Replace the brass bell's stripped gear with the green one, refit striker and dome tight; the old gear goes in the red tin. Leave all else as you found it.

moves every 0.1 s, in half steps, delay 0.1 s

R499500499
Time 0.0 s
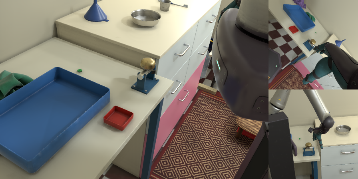C536 R584573435500600500402500518096t515488623i521606624m504606625r487607622l472604602e577445412

hold
Ri501500500r500489501l500498501
Ri502500500m501500500r500458494l502476507
Ri502500500m502500500r502437467l506446496
Rm502500500r503450448l507439468
Rr502478457l505462455
Rl501489465
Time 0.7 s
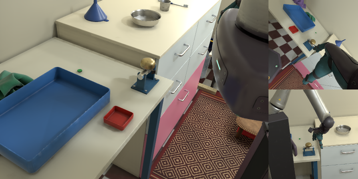C536 R584573435500600500402500518096t515488623i523606624m506606625r490540580l478541586e577445412

Rl500500486
Rt500501500i500499500m500499500r500501495l500502494
R494502500500510500500t500505501i500492501m500495500
R484504504500524500500
R469510509500548500500t500508501i501494501m500495500
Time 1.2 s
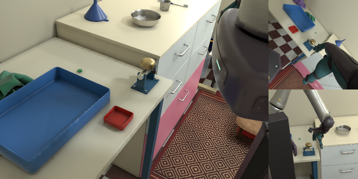C536 R584574435500600500402500521095t515491624i523600625m506603625r490540566l478539560e577444412

R452516514501572499500m500495500
R445520516501588499500t500502500i501500500m501500500
R443522514500590500500t500508501i500495500m500496500r500500499l501500499
R445522513500590500500t500502500i500501500m500499500r500499500l501500500
R445520513500586500500t500499500i500501500m500497500
